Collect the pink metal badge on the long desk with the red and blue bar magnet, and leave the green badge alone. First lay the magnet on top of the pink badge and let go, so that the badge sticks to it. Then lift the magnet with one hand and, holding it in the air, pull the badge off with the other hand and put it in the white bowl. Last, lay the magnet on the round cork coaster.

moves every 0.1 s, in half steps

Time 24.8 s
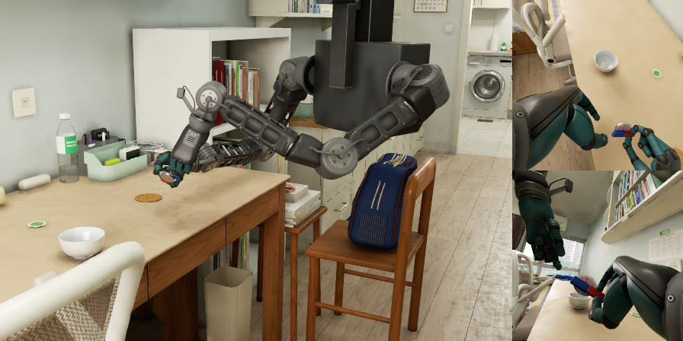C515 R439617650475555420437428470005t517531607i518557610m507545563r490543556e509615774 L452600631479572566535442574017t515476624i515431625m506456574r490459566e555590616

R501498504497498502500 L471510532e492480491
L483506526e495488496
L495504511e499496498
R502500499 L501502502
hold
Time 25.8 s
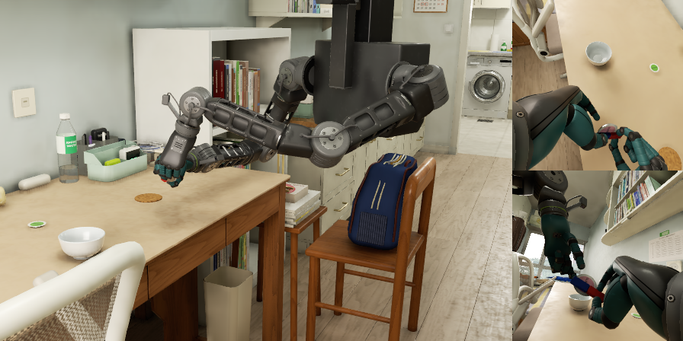C515 R439616650475554420438427471005t517531607i518557610m507545563r490543556e510616774 L444605638483571569532438571017t515476624i515431625m506456574r490459566e550581615

L478528525501502494500e481470515
L490522521e490488509
L498512511
Rt502503497i495491495 L499504503500500500500
hold
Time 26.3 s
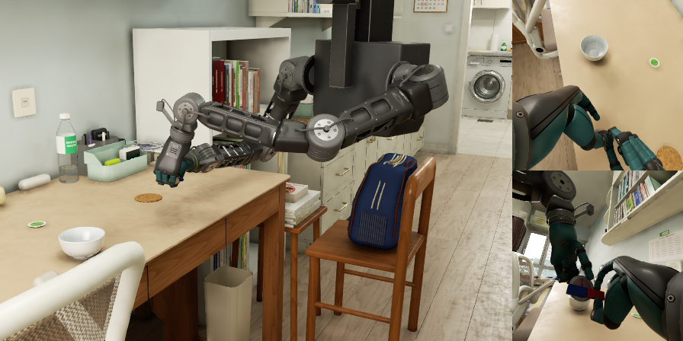C515 R439616650475554420438427471004t515532607i522556609m507545563r490543556e510615774 L442609642485571569532437571017t515476624i515431625m506456574r490459566e547577617

hold
L503500501497500499500
L508500502494498502500e504502485
L511502502491496501500e508502480
L511502502491496501500e508502483
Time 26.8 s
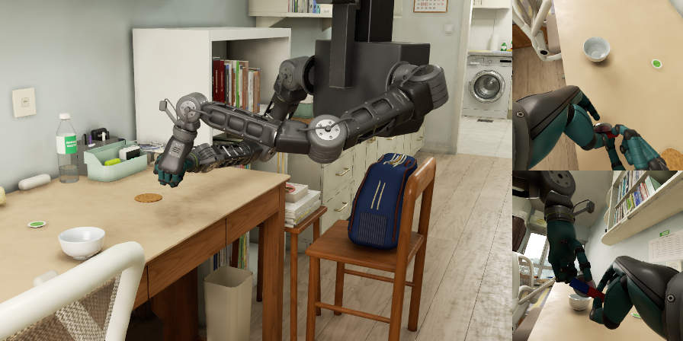C515 R439616650475554420438427471004t516531607i518556609m507545563r490543556e510615774 L444609642483574565531441575017t515476624i515431625m506456574r490459566e548577615

L509500503493498500500e505500487
L509500503493498500500e505498487
L509500503491498501500e505496487
L508500502493498500500e507496488
L504502499496498501500
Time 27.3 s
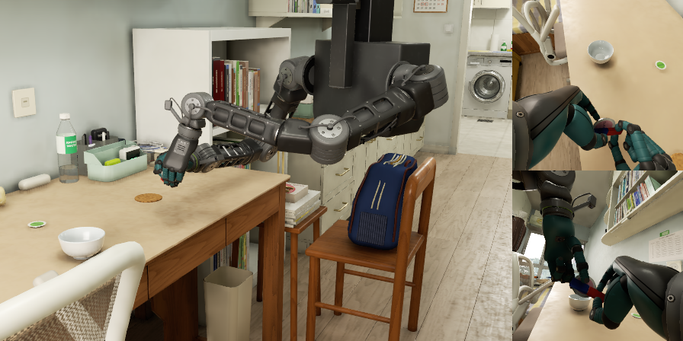C515 R439616650475554420438427471004t516531607i518556609m507545563r490543556e510615774 L446609642482578560529446579017t515476624i515431625m506456574r490459566e549577612

hold
Rt502503497i502490493
hold
hold
L493494497e494486499
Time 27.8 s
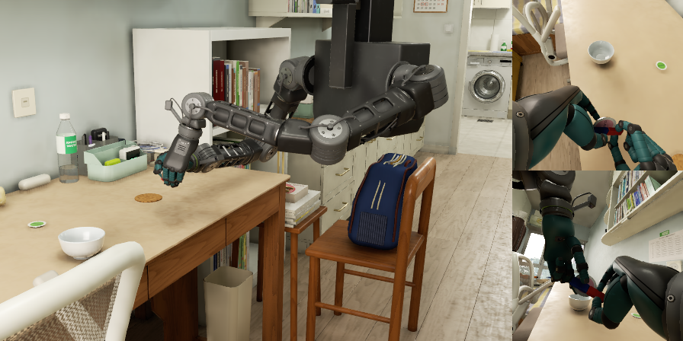C515 R439616650475554420438427471005t517531607i518556609m507545563r490543556e510615774 L446609642481578560529446579017t515476624i515431625m506456574r490459566e549577611

L485490496e488474501
L488490496
hold
hold
hold
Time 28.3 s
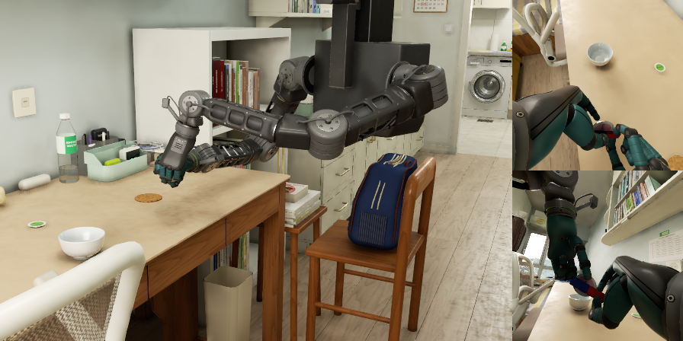C515 R439616651475554420438427471005t517531607i518556609m507545563r490543556e510615774 L444608642481578560529446579017t515476624i515431625m506456574r490459566e548574612

L494498499
L492496498t500495500i500504500e496486501
L494496499
Lt500495500i500505500
Lt500495500i500505500
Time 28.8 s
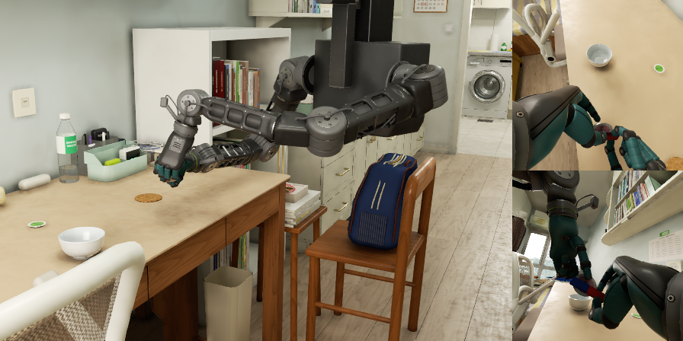C515 R439616650475554420438427471005t517531607i518556609m507545563r490543556e510615774 L443607641481578560529446579010t515471624i515435625m506457574r490459566e547572612

Lt500496500i500505500
Lt500496500i500505500
Lt500496500i501505500
Lt500496500i501505500
Lt500496500i501505500
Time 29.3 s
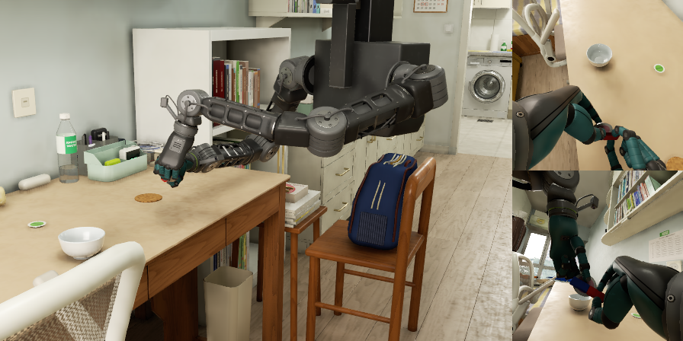C515 R439616650475554420438427471005t517531607i518556609m507545563r490543556e510615774 L443607642481578560529446579000t515465624i516442626m506457574r490459566e547572612

Lt500495500i501505500
Li500505500
Lt500499500
Lt500493497i501508497m500500499r500500499
Lt501486494i502514493m500500497r500500497
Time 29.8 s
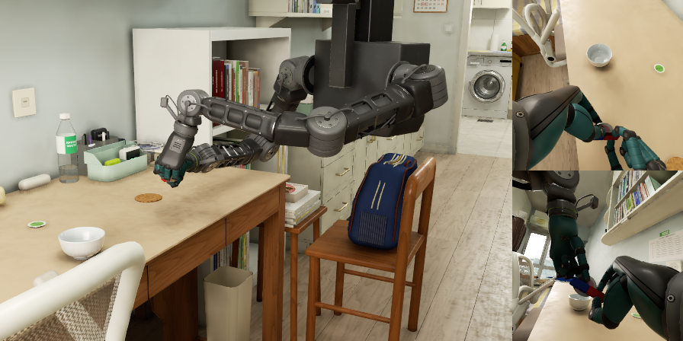C515 R439616651475554420438427471005t517531607i518556609m507545563r490543556e510615774 L443607641481578560529446579000t515463625i516446626m506457573r490459566e547572612

L499500498t502481492i503517491
L502496492m500500497r500500497
L505492482i503517493m500500497r500500497e505492482
L508486466m500500497r500500497e508482468
L510482457m500500497r500500497e510476462
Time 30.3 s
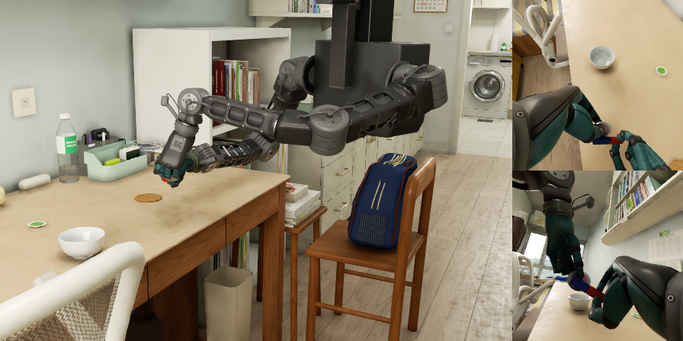C515 R439616651475554420438427471005t518531607i518556609m507545563r490543556e510615774 L444605637481578560529447579000t515461624i516446625m506456569r490459561e548570608

L508484458e511472463
L507486467t502483494m500500497r500499497e509474470
L504492481e505482482
hold
Lm500500497r500499498
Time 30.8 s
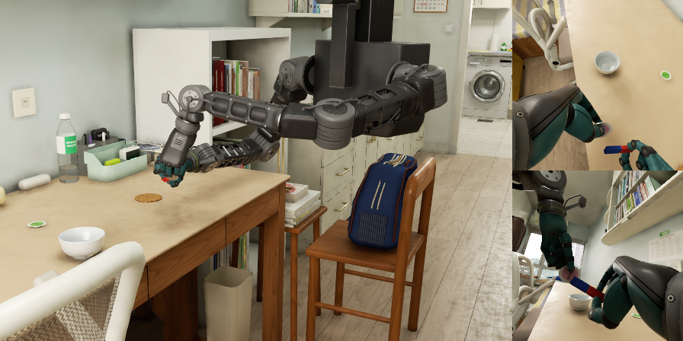C515 R439616650475554420438427471005t518531607i518556609m507545563r490543556e510615774 L445603631481578560529446579000t515461624i516446625m506456565r490458558e551565602

hold
hold
Rt499503497 L502500499m500499499r499499499
L502500496 B500500498
L503500491500498500500 B500500496
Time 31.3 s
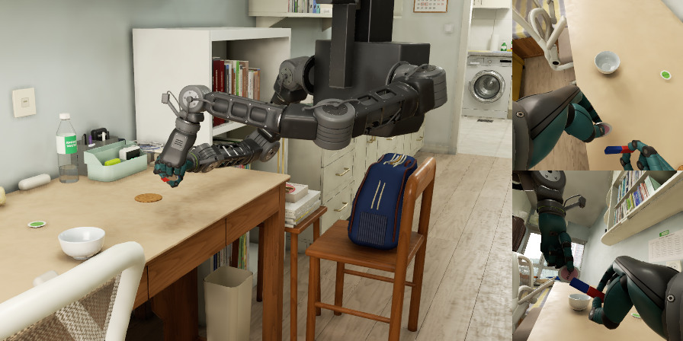C515 R439616651475554420438427471005t517531607i518556608m507545563r490543556e511615774 L446603631481578560529446579000t515461624i516446625m507455563r489457556e551565602

L505500489 B500500494
L507500486500496500500 B500500493
L509498484500496500500 B500500491
L511500481500496500500 B500500490
L510500476500496500500 B500500489
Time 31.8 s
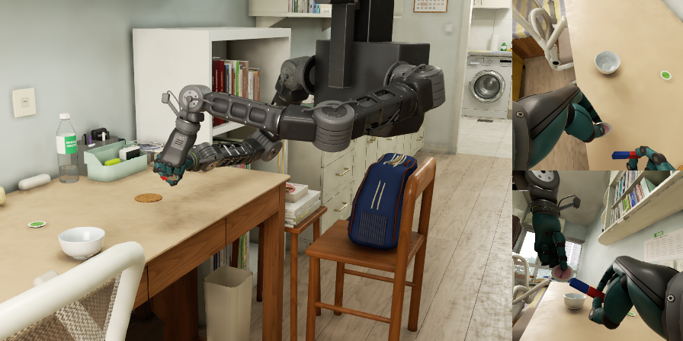C515 R437616656472554421437427473005t517531607i518556608m507545563r490543556e513615776 L446603631481578560529446579000t515461624i516446625m507455563r489457556e550566600

L512500475500494500500 B500500487
L514500471500494500500 B500500485
L516500470500494500500 B500500484
L516500467500494500500 B500500483
L517500464502492499500 B500500482
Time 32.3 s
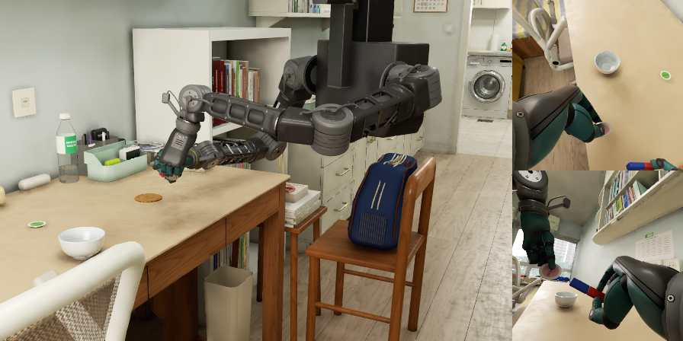C515 R435616664468554422436427476005t517531607i519556608m507545563r490543556e517615780 L446603631481578560529446579000t515461624i516446625m507455563r489457556e549568596

L518500462502492499500 B500500481
L519500461500492500500 B500500480
L521500459500492500500 B500500479
L523500458500492500500 B500500478
L521500457500492500500e524496467 B500500477
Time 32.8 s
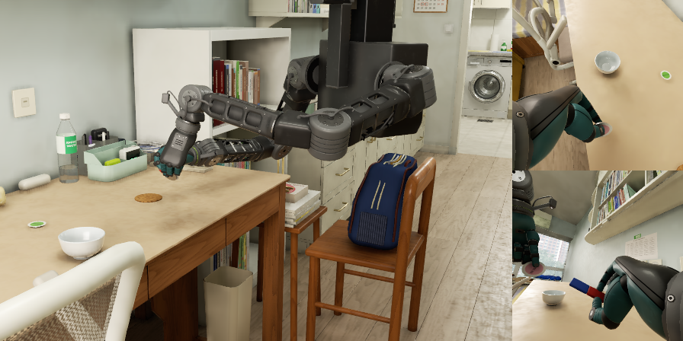C515 R433616676462554425434427481005t517531607i519556608m507545563r490543556e523615785 L446603631481578560529446579000t515461624i516446625m507455563r489457556e547570592

L523500456499490498500e526498468 B500500476
L524500453500490500500e526502468 B500500476
L524502453500490500500 B500500476
L524500453500490500500 B500500475
L524498453500490500500 B500500475
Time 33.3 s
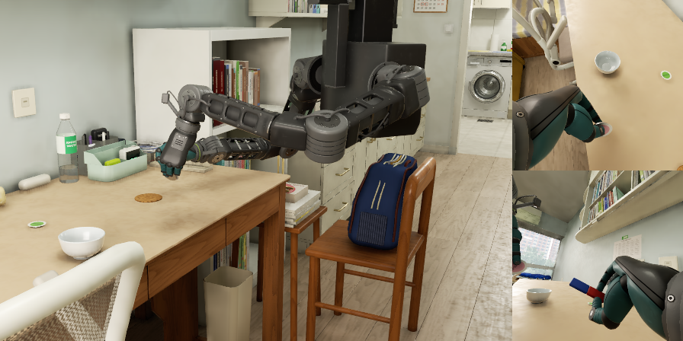C515 R431616690455554429432427487005t517531607i519556608m507545563r490543556e531615790 L445603631481578560529446579000t515461624i516446625m507455563r489457556e544570586

L525500452500490500500 B500500475
L524502450499490498500 B500500475
L524500450500490500500 B500500474
L524498453500490500500 B500500475
L525500454500492500500 B500500475
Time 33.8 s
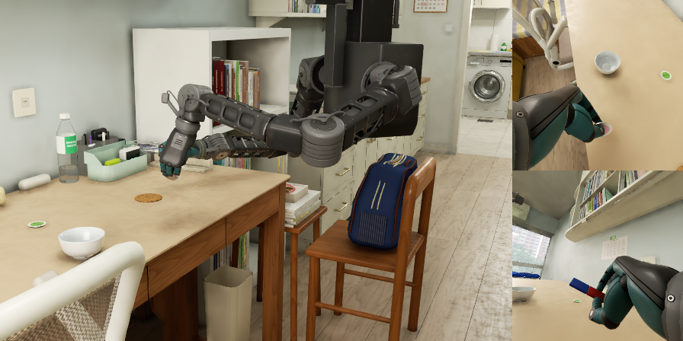C515 R431616704449554433432427494005t517531607i519556608m507545563r490543556e540615795 L445603631481578560529447579000t515461624i516446625m507455563r489457556e542571582

L525502454500492500500 B500500476
L524500453500490500500e532498469 B500500476
L522500454500490500500e530494470 B500500477
R500500500 L521500457499492498500e530498473 B500500477
L521500457501492497500e528498474 B500500478
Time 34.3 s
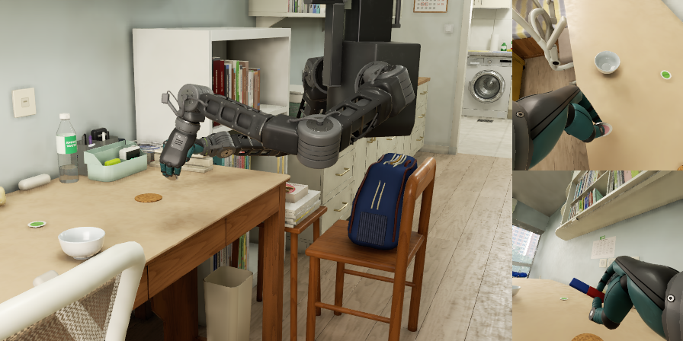C515 R432616718443554438431427500005t517531607i519556608m507545563r490543556e549615799 L445603631482578559529447579000t515461624i516446625m507455563r489457556e540571578

L521500459502492499500 B500500479
L519500461500492500500 B500500480
L517500464500492500500 B500500481
L516498467500492500500 B500500482
L515500468500494500500 B500500483
